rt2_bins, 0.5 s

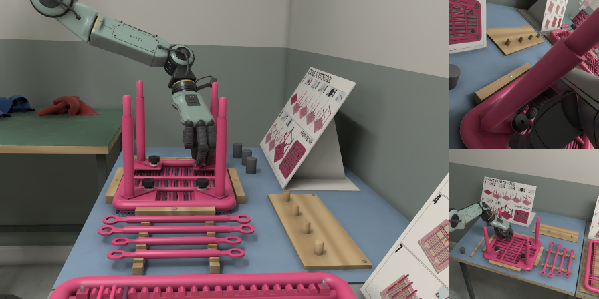R 714 -15 56, 0 0 -100, 37 -93 0, 36, tips 19 29 148, 31 85 150, 8 83 150, -13 49 77. Base. Camera 757 -1099 372, 2 96 -27, 100 -1 3

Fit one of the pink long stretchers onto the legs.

0 128 127 142 128 128 128 195 128 132 128 128 124 128 128 124 129 128 128 128 128 128 128
